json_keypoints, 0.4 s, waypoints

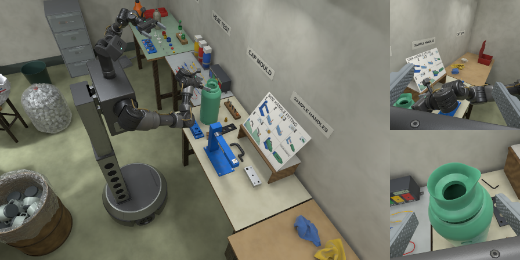R 656 33 372, 82 -4 -58, -5 -100 0, 110. L 407 225 710, 37 -92 -7, -93 -37 -8, 110. Base. Camera -52 -1175 1505, 31 58 -76, 90 -44 3
{"right": {"points": [557.6, 37.4, 441.0, 658.7, 97.7, 371.9, 652.6, -32.1, 372.0]}, "left": {"points": [361.9, 335.9, 719.1, 346.6, 201.1, 704.7, 467.0, 249.0, 715.7]}, "base": [0.0, 0.0, 0.000]}

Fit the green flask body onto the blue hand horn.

{"right": {"points": [614.5, 33.3, 401.7, 715.4, 94.0, 332.7, 709.6, -35.9, 332.6]}, "left": {"points": [361.9, 335.5, 719.2, 346.7, 200.7, 704.7, 467.0, 248.5, 715.8]}}
